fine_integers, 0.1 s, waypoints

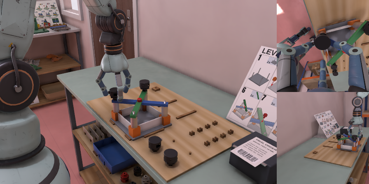R 324 11 140, 0 0 -100, 48 -88 0, 67, tips 0 -41 147, 36 20 147, -37 21 147. Base. Camera -223 -582 517, 67 60 -42, 66 -75 -3
32378,1095,14002,30423,7728,-11,6701,0,-4076,14680,3602,2046,14702,-3659,2127,14656,0,0,0

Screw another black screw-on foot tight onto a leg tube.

33468,3085,14001,26439,17037,63,5558,0,-3576,14680,2983,1687,14705,-3259,1827,14656,42,44,-1
